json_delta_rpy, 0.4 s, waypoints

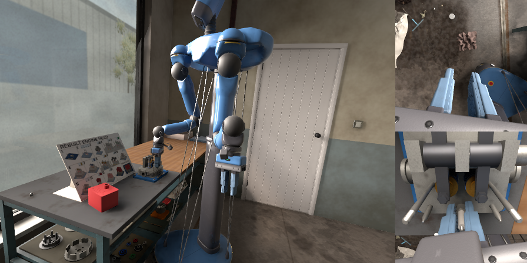R 216 -208 80, 0 0 -100, -71 -70 0, 14. L 286 471 226, 11 14 -98, 26 -96 -11, 24. Base. Camera 762 862 527, -62 -77 -17, -78 62 8

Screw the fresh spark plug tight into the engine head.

{"right": {"position": {"x": 0.0, "y": 0.0, "z": -1.0}, "rotation": {"roll": -0.1, "pitch": -0.5, "yaw": -48.2}, "grip": 0.00}, "left": {"position": {"x": 0.4, "y": 0.2, "z": -0.2}}, "base": {"forward": -0.1, "left": 0.0, "turn_left": 0.0}}
